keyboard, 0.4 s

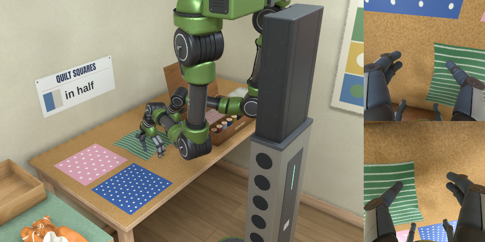R -64 918 1540, 10 99 -8, 76 -12 -64, 89, tips 0 -53 146, 12 52 147, -12 53 147. L -171 921 1412, 10 99 -8, -76 12 64, 90, tips 0 53 146, 12 -54 147, -12 -54 147. Base. Camera 965, -2 48 88, 100 4 0

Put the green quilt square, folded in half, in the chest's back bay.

R> a32 r6 w25 i1 j1 x25 thumb 0 10 0 index 0 -8 0 middle 0 -7 0 L> a31 r7 w29 i1 j2 x25 thumb 0 -8 0 index 0 8 0 middle 0 8 0
